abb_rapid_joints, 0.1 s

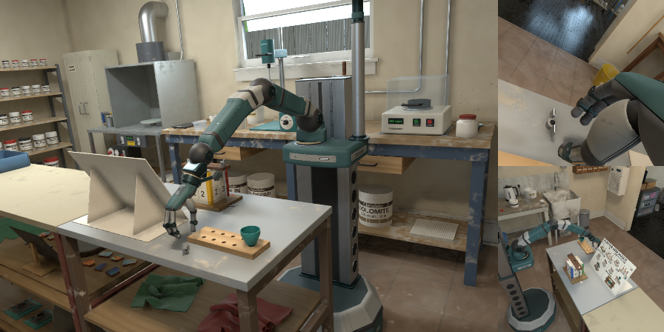R joints 6 58 64 20 14, 804 -59 880, 4 14 -99, 95 -30 -1, 36, tips 15 21 125, 24 72 126, 6 73 125. Torso joints 612. Base. Camera 1556 730 1346, -79 -56 -26, -56 82 -8
MoveAbsJ [6.3,58.0,64.4,20.2,13.9], vmax, fine, tool0;
g_MoveTo 36.1;
Set_thumb [15.4,21.5,124.7];
Set_index [24.1,72.4,125.6];
Set_middle [6.1,72.6,125.3];
Set_torso [612.0];
Set_base [0.0,0.0,0.0];

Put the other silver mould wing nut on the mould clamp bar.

MoveAbsJ [5.6,62.9,57.5,22.0,12.8], vmax, fine, tool0;
g_MoveTo 36.2;
Set_thumb [15.3,21.6,124.8];
Set_middle [6.1,72.5,125.3];
